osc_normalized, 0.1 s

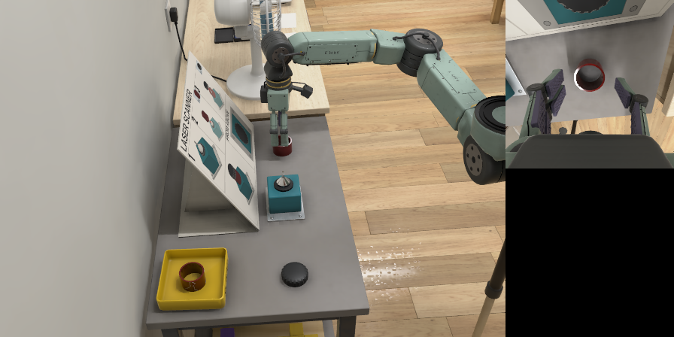R 737 -176 66, 1 0 -100, 15 -99 0, 78. Base. Camera 438 976 954, 24 -72 -65, -96 -26 -7

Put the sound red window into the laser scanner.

[-0.001, -0.003, -0.045, 0.000, 0.000, 0.000, -0.29, 0.000, 0.000, 0.000]
